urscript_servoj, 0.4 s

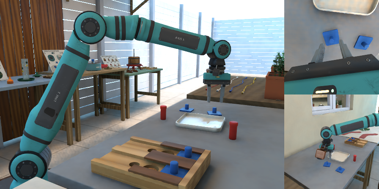R joints -55 21 82 0 77 -73, 527 654 69, 0 -1 -100, -79 -61 0, 44. Camera 1029 -351 304, -68 71 -19, 72 69 0
servoj([-0.9526, 0.3688, 1.4324, -0.0052, 1.3413, -1.2729])
rq_move(152)

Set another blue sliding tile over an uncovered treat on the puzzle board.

servoj([-0.9524, 0.3752, 1.4475, 0.0003, 1.3197, -1.2757])
